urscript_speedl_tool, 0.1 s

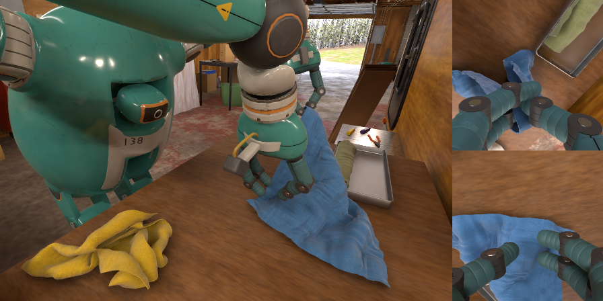R 80 206 319, 19 93 31, -80 -4 60, 17, tips 0 -17 143, 12 17 145, -12 17 145. L 186 139 530, 27 94 -18, 96 -26 9, 0, tips 0 -2 143, 12 4 143, -12 -3 146. Base. Camera 1138, 1 41 91, 100 -3 0

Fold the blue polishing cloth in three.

speedl(in_tool([-0.023, 0.038, 0.020, 0.00, 0.21, 0.08]), a=5) # right
rq_move(204) # right
set_thumb([0.000, 0.000, 0.000]) # right
set_index([0.000, 0.000, 0.000]) # right
set_middle([0.000, 0.000, 0.000]) # right
speedl(in_tool([0.098, -0.003, 0.043, 0.10, 0.08, 0.32]), a=5) # left
rq_move(255) # left
set_thumb([0.000, 0.000, 0.000]) # left
set_index([0.000, 0.000, 0.000]) # left
set_middle([0.000, 0.000, 0.000]) # left
set_base([0.000, 0.000, 0.00])
